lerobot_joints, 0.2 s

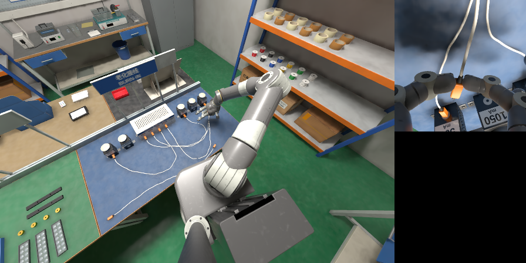R joints 60 70 40 95 -60 31 -87, 605 -232 872, 23 17 -96, 11 97 20, 8, tips 0 -18 158, 30 95 176, 0 13 160, -30 95 176. Torso joints 931. Base. Camera 1 130 1784, 46 -20 -86, -39 -92 0
{"j1.pos": 60.1, "j2.pos": 70.0, "j3.pos": 39.8, "j4.pos": 95.2, "j5.pos": -59.9, "j6.pos": 30.9, "j7.pos": -87.0, "grip.pos": 5, "thumb_x.pos": 0.0, "thumb_y.pos": -18.0, "thumb_z.pos": 157.9, "index_x.pos": 30.3, "index_y.pos": 95.1, "index_z.pos": 175.6, "middle_x.pos": 0.0, "middle_y.pos": 12.9, "middle_z.pos": 160.0, "ring_x.pos": -30.3, "ring_y.pos": 94.5, "ring_z.pos": 176.4, "t1.pos": 931.1, "forward.pos": 0.0, "left.pos": 0.0, "turn_left.pos": 0.0}

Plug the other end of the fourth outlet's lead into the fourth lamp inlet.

{"j1.pos": 59.4, "j2.pos": 75.0, "j3.pos": 43.9, "j4.pos": 89.7, "j5.pos": -60.1, "j6.pos": 37.2, "j7.pos": -100.4, "grip.pos": 0, "thumb_x.pos": 0.0, "thumb_y.pos": -3.6, "thumb_z.pos": 149.5, "index_x.pos": 30.3, "index_y.pos": 95.2, "index_z.pos": 175.5, "middle_x.pos": 0.0, "middle_y.pos": -10.1, "middle_z.pos": 145.1, "ring_x.pos": -30.3, "ring_y.pos": 94.1, "ring_z.pos": 176.6, "t1.pos": 931.1, "forward.pos": 0.1, "left.pos": 0.0, "turn_left.pos": 0.0}
